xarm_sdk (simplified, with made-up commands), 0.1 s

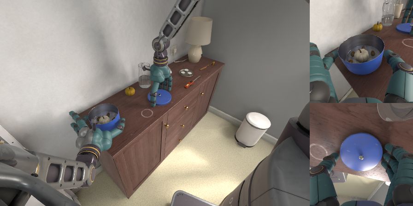R 585 -614 28, 0 -1 -100, -4 -100 1, 171, tips 0 -102 232, 37 96 235, 0 98 235, -37 96 235. L 784 -261 41, 44 -86 -26, -90 -41 -15, 168, tips 0 102 232, 37 -159 212, 0 -95 235, -37 -158 212. Camera 312 138 661, 28 -69 -67, -92 -38 0
right.set_servo_cartesian([584.8, -613.6, 28.4, 179.7, -0.2, -2.1])
right.set_gripper_position(722)
right.move_thumb(0.0, -102.2, 232.3)
right.move_index(36.8, 96.4, 234.7)
right.move_middle(0.0, 97.5, 234.8)
right.move_ring(-36.8, 96.4, 234.7)
left.set_servo_cartesian([783.6, -261.2, 40.8, -149.7, -72.5, -94.3])
left.set_gripper_position(709)
left.move_thumb(0.0, 101.7, 232.2)
left.move_index(36.8, -158.5, 211.7)
left.move_middle(0.0, -94.8, 235.0)
left.move_ring(-36.8, -158.5, 211.8)

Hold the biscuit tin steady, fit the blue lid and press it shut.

right.set_servo_cartesian([585.2, -613.6, 21.4, 179.6, -0.3, -2.1])
right.set_gripper_position(694)
right.move_thumb(0.0, -98.5, 232.5)
right.move_index(36.9, 92.4, 234.7)
right.move_middle(0.0, 94.6, 234.8)
right.move_ring(-36.9, 92.4, 234.7)
left.set_servo_cartesian([783.2, -261.7, 40.8, -149.6, -72.4, -94.3])
left.set_gripper_position(627)
left.move_thumb(0.0, 90.7, 232.2)
left.move_index(36.9, -164.1, 206.6)
left.move_middle(0.0, -83.8, 235.0)
left.move_ring(-36.9, -164.0, 206.6)
